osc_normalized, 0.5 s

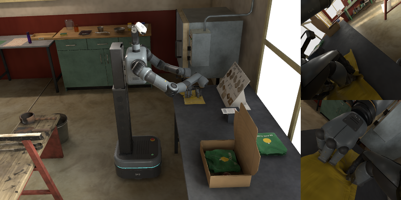R 572 2 18, 0 4 -100, -9 100 4, 0, tips 16 35 123, 24 48 124, 6 46 124, -13 47 121. L 472 -3 18, 1 -2 -100, -10 100 -2, 0, tips 15 -34 123, 24 -49 124, 6 -50 125, -13 -49 122. Base. Camera 227 -2208 1210, -3 87 -48, 100 1 -4

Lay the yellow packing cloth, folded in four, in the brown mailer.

[0.001, -0.002, 0.045, -0.003, 0.007, -0.001, 1.00, 0.000, 0.000, 0.000, 0.000, 0.000, 0.000, 0.000, 0.000, 0.000, 0.000, 0.000, 0.000, 0.001, -0.003, 0.048, 0.000, 0.000, 0.000, 1.00, 0.000, 0.000, 0.000, 0.000, 0.000, 0.000, 0.000, 0.000, 0.000, 0.000, 0.000, 0.000, 0.000, 0.000, 0.000]
